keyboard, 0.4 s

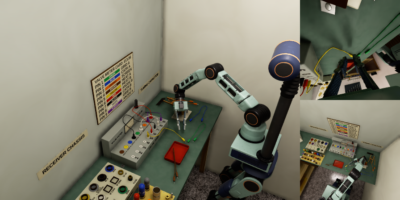R 220 1168 1367, 3 71 -70, 100 0 4, 23. Base. Camera 1226, 0 56 83, 100 0 0

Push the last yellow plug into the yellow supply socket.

> s2 k1
